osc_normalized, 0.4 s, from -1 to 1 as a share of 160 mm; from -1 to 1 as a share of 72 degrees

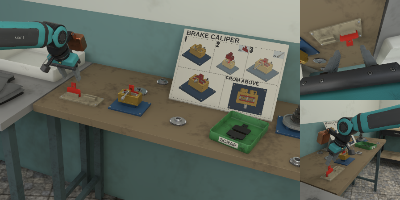R 582 -200 99, 44 -15 -88, 32 95 -1, 53. Camera -722 -552 699, 89 2 -46, 5 -100 5

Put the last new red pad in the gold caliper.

[0.009, -0.002, -0.023, -0.002, -0.004, 0.000, 0.03]
